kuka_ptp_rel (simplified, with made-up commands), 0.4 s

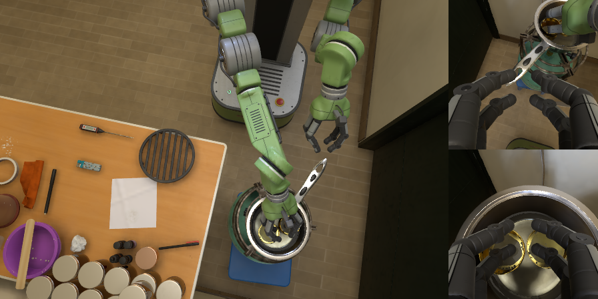R joints -27 54 29 12 19 -63 104, 767 165 744, 56 32 -77, 49 -87 0, 20, tips 18 -18 146, 18 18 147, -18 18 147, -18 -18 147. L joints -5 -26 84 88 113 140 -133, 521 211 865, 59 15 -79, 25 -97 0, 18, tips 18 17 147, 18 -17 146, -18 -17 147, -18 17 147. Torso joints 456. Camera 803 8 1691, -25 -6 -97, -22 98 -1

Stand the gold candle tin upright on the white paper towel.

R: PTP_REL {A1 0.02, A2 -0.27, A3 0.34, A4 0.04, A5 0.06, A6 -0.14, A7 0.03}
R: GRIP(10.7)
R: SET_thumb({thumb_x 0.0, thumb_y 4.9, thumb_z 0.0})
R: SET_index({index_x 0.0, index_y -5.5, index_z -0.1})
R: SET_middle({middle_x 0.0, middle_y -4.8, middle_z -0.1})
R: SET_ring({ring_x 0.0, ring_y 4.8, ring_z -0.1})
L: GRIP(18.2)
